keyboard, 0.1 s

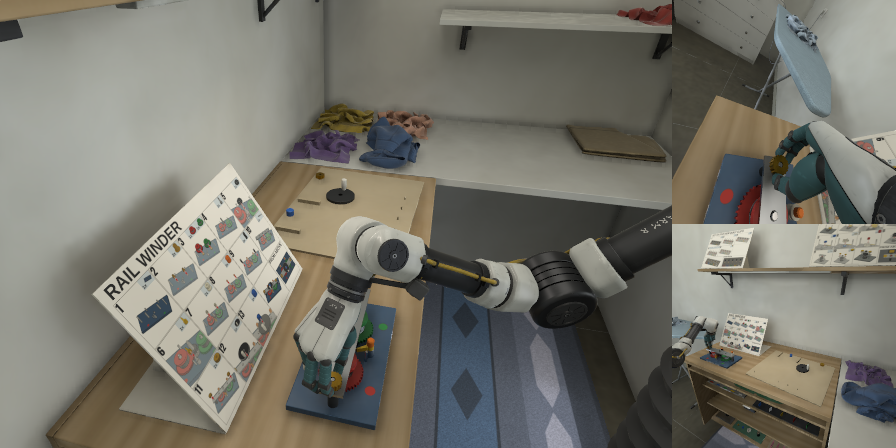R -4 563 430, 0 100 0, -58 0 -81, 21, tips 14 29 124, 25 66 126, 6 63 125, -10 40 59, -21 40 54. Base. Camera 642, 0 54 84, 100 0 0

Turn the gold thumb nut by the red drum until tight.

> e11 x15 thumb 0 1 0 index -1 -1 0 ring 0 0 -1
